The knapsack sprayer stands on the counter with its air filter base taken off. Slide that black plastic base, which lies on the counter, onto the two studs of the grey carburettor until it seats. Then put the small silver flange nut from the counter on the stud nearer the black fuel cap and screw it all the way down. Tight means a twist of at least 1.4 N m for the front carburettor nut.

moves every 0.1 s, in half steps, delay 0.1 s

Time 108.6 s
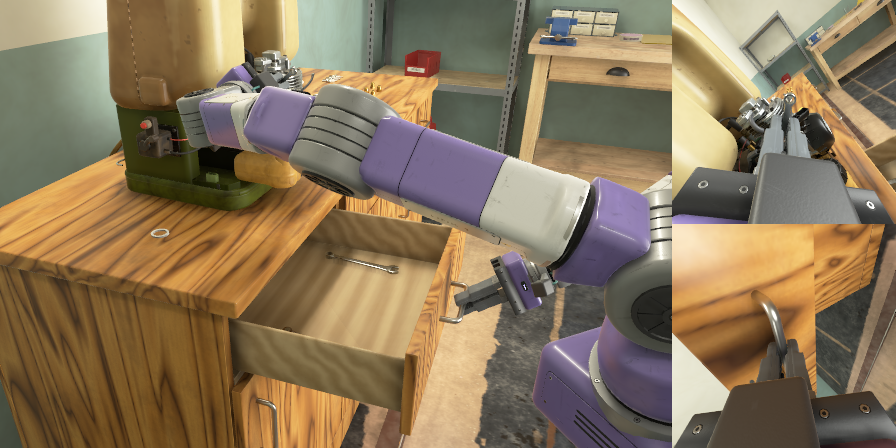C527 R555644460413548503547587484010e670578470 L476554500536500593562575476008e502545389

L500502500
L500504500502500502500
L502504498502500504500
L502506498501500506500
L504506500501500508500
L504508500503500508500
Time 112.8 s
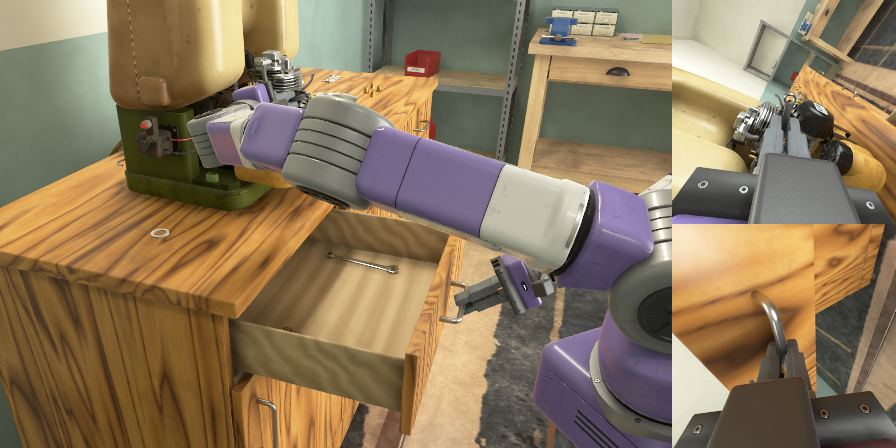C527 R555644460413548503547587484010e670578470 L480561499537500593527596489008e500546385

hold
L496500502497498496500
L498496500495498491500
L498490500494500485500
L498484500490500479500
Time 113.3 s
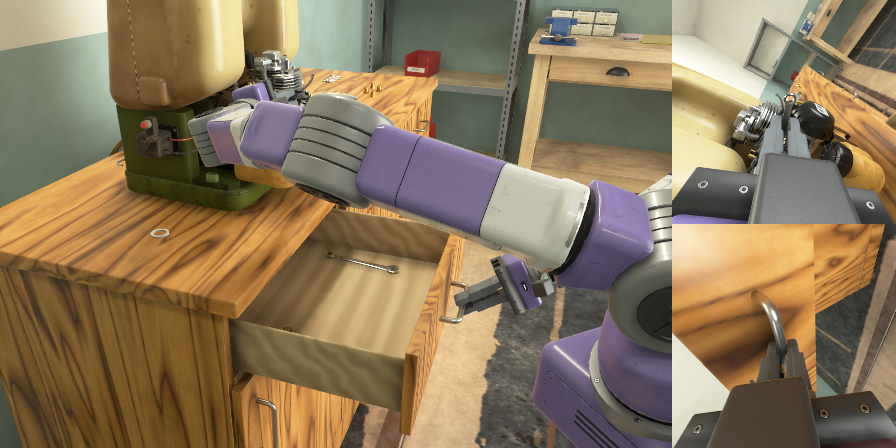C527 R555644460413548503547587484010e670578470 L480561499536500593530595488008e500545384

L498484500490500479500
L498488500494500483500
L496496502
L498502502
L498504502502500502500
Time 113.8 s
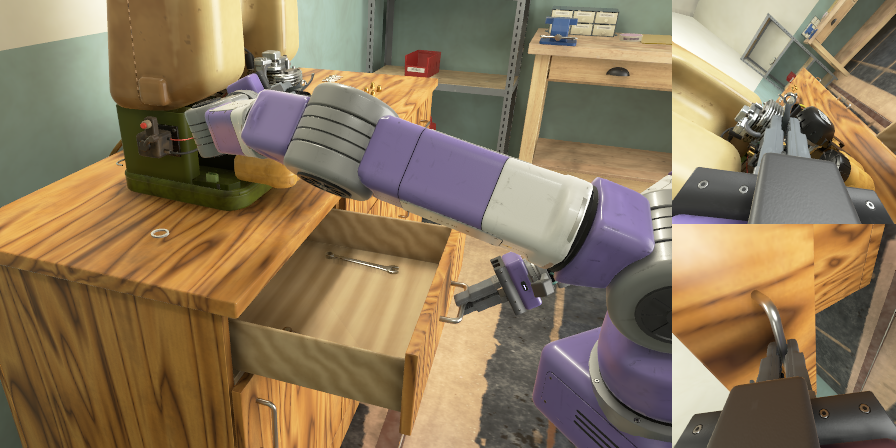C527 R555644460413548503547587484010e670578470 L479558499536500593544588483008e501544385

hold
L498504502500500502500
L498504502500500502500
L498504502502500504500
hold
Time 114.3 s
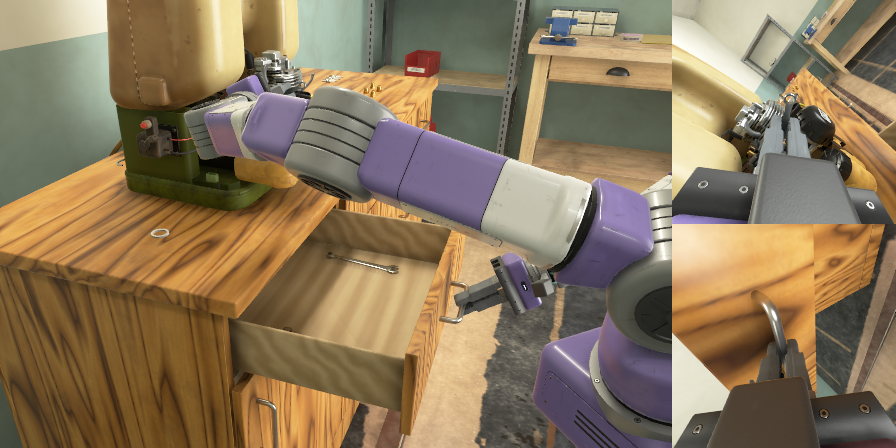C527 R555644460413548503547587484010e670578470 L479558499536500593542589484008e501544386

L498502502502498504500
L498504502502498504500
L496504502502500504500
L496506502501500506500
L498506502501498506500
